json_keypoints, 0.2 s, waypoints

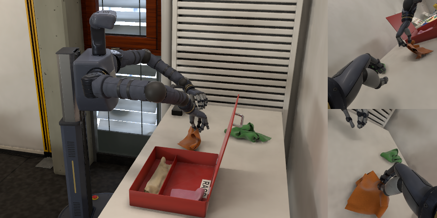R 556 -41 889, 2 2 -100, 83 55 3, 0, tips 16 38 124, 20 53 125, 4 52 125, -12 47 122, -27 88 110. L 572 218 903, 25 -53 -81, -50 64 -58, 18, tips 15 -30 124, 21 -63 126, 4 -63 125, -12 -64 122, -28 -66 109. Base. Camera 482 -1881 1747, -5 92 -38, 100 6 0
{"right": {"points": [553.3, -42.5, 1009.0, 548.0, -46.1, 888.8, 564.6, -35.1, 889.4], "thumb": [15.6, 38.0, 123.7], "index": [19.7, 53.0, 125.4], "middle": [3.6, 52.4, 124.7], "ring": [-12.4, 47.5, 122.1], "little": [-27.3, 87.6, 109.7]}, "left": {"points": [541.6, 282.3, 999.9, 562.5, 230.3, 892.2, 581.5, 206.2, 914.0], "thumb": [14.9, -30.4, 124.4], "index": [20.8, -63.0, 125.9], "middle": [4.1, -63.0, 125.0], "ring": [-12.4, -63.9, 121.6], "little": [-27.6, -65.9, 109.5]}, "base": [0.0, 0.0, 0.000]}

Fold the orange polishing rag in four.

{"right": {"points": [571.0, -30.4, 1004.6, 567.3, -33.1, 884.3, 583.9, -22.1, 885.2], "thumb": [17.8, 58.1, 115.5], "index": [19.6, 40.0, 120.1], "middle": [4.3, 46.4, 121.7], "ring": [-12.4, 47.3, 122.1], "little": [-27.0, 89.1, 109.6]}, "left": {"points": [541.9, 282.5, 999.1, 562.8, 230.4, 891.4, 581.8, 206.4, 913.2], "thumb": [14.7, -29.8, 124.4], "index": [20.8, -63.4, 126.1], "middle": [4.1, -63.1, 125.2], "ring": [-12.2, -64.8, 121.6], "little": [-27.6, -65.8, 109.4]}}
